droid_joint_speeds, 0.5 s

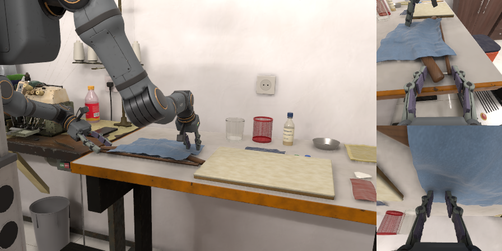R joints 1 27 87 23 -56 7, 547 -388 22, 53 -7 -85, 13 99 0, 28. L joints 22 -8 49 54 -87 70, 461 -51 17, -19 -86 -47, -98 21 0, 59. Torso joints 777. Camera -687 -624 408, 95 20 -24, 21 -98 1

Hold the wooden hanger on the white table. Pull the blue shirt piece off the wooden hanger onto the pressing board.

[0.01, 0.01, -0.03, 0.03, 0.02, -0.02, 0.73, 0.02, 0.00, -0.02, 0.00, 0.00, 0.00, 0.62, -0.001]
